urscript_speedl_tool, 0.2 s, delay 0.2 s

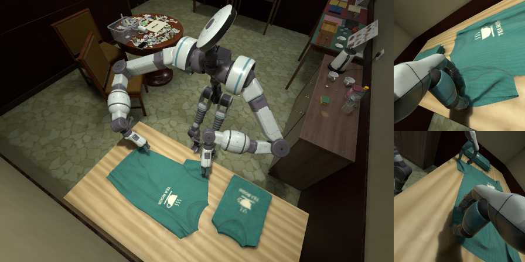R -339 1178 644, 0 100 1, 86 1 -50, 43, tips 22 27 153, 30 89 154, 6 91 154. L 103 1176 499, 1 100 -1, -4 1 100, 68, tips 22 -13 154, 30 -101 154, 6 -101 155. Base. Camera 2012, 4 83 56, 100 -5 0

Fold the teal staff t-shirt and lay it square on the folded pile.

speedl(in_tool([-0.003, -0.002, 0.011, 0.00, 0.00, 0.00]), a=5) # right
rq_move(155) # right
set_thumb([0.000, 0.000, 0.000]) # right
set_index([0.000, 0.000, 0.000]) # right
set_middle([0.000, 0.000, 0.000]) # right
speedl(in_tool([0.000, 0.002, 0.011, 0.00, 0.00, 0.00]), a=5) # left
rq_move(112) # left
set_thumb([0.000, 0.000, 0.000]) # left
set_index([0.000, 0.000, 0.000]) # left
set_middle([0.000, 0.000, 0.000]) # left
set_base([0.000, 0.000, 0.00])
